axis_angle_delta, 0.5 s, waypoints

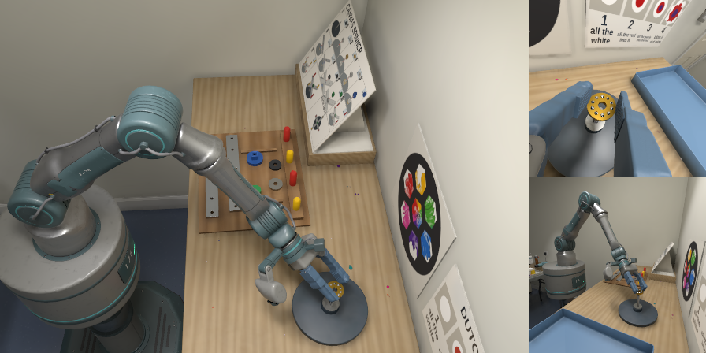R 715 -176 136, 64 -53 -55, -59 -80 8, 41. Base. Camera 547 -657 1260, 0 60 -80, 100 0 0

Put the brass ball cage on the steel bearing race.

position: -0.1 -0.1 -0.9; gripper: 3.1
base: 0.0 0.0 0.0
